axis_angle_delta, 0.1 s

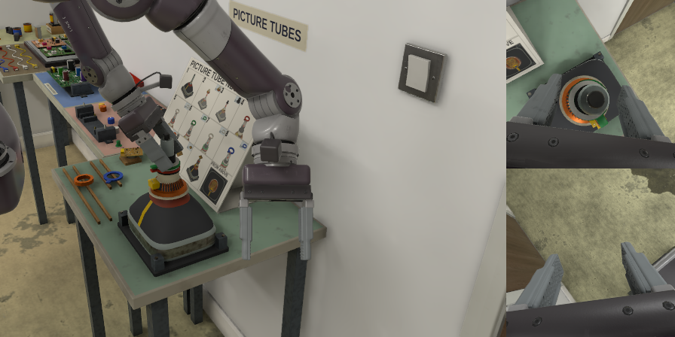R 405 -428 247, -31 -50 -81, -86 51 1, 74. L 442 -7 210, 43 -39 -81, -67 -75 0, 71. Base. Camera 33 -895 690, 51 73 -46, 83 -56 3

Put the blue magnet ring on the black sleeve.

right position: 0.0 0.0 0.0
left position: -0.8 0.7 0.9; rotation: 0.39 0.40 0.83 1.5; gripper: 7.4
base: 0.0 0.0 0.0
